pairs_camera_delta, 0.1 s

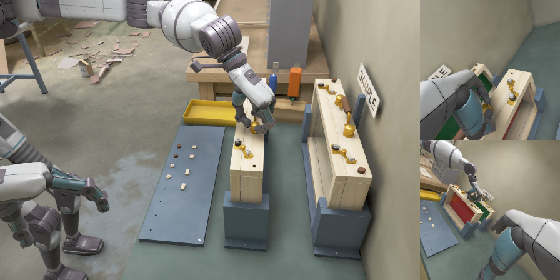R -253 134 563, 33 67 67, 88 -48 4, 119, tips 21 -14 152, 30 130 154, 6 130 155. L 117 -30 875, 7 78 62, -78 -35 53, 6, tips 22 -39 134, 26 -73 137, 9 -56 79. Base. Camera 783, -6 -78 -62

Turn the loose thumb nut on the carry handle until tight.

R: position x=+0 y=+0 z=+0 thumb thumb_x=+0 thumb_y=+0 thumb_z=+0 | L: position x=+0 y=+0 z=+0 rotation rx=+0.0 ry=-0.2 rz=-0.1 grip=-6 thumb thumb_x=+0 thumb_y=+1 thumb_z=+0 index index_x=+0 index_y=+0 index_z=+1 middle middle_x=+0 middle_y=+0 middle_z=+0 | base forward=+0 left=+0 turn_left=+0.0
